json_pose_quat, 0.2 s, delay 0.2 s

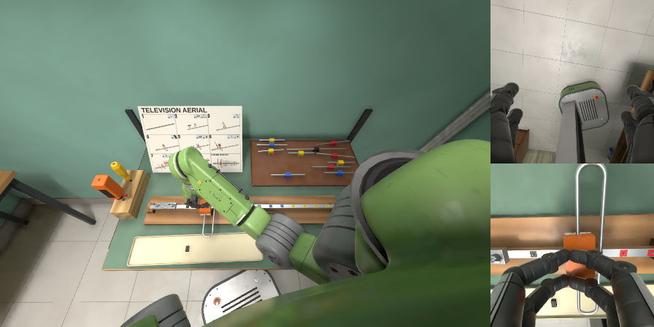R 430 -6 93, 2 2 -100, -42 -91 -3, 0, tips 18 -9 142, 18 4 141, -18 2 140, -18 -11 143. L 19 542 134, 0 0 -100, 96 -28 0, 126, tips 18 74 147, 18 -74 147, -18 -74 147, -18 74 147. Base. Head -25 55. Camera 96 -27 764, 52 -24 -82, -42 -91 0
{"right": {"position": [0.430, -0.006, 0.093], "rotation": [0.012, -0.977, 0.213, -0.006], "gripper": 0.000, "thumb": [0.018, -0.009, 0.142], "index": [0.018, 0.004, 0.141], "middle": [-0.018, 0.002, 0.140], "ring": [-0.018, -0.011, 0.143]}, "left": {"position": [0.019, 0.542, 0.134], "rotation": [0.001, -0.800, -0.599, 0.000], "gripper": 0.126, "thumb": [0.018, 0.074, 0.147], "index": [0.018, -0.074, 0.147], "middle": [-0.018, -0.074, 0.147], "ring": [-0.018, 0.074, 0.147]}, "base": [0.000, 0.000, 0.000], "head": [-0.436, 0.961]}

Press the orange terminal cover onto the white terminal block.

{"right": {"position": [0.430, -0.007, 0.092], "rotation": [0.011, -0.977, 0.213, -0.006], "thumb": [0.018, -0.007, 0.141], "index": [0.018, 0.001, 0.140], "middle": [-0.018, 0.001, 0.140], "ring": [-0.018, 0.000, 0.139]}, "left": {"position": [0.019, 0.541, 0.134], "rotation": [0.002, -0.800, -0.599, -0.001]}}
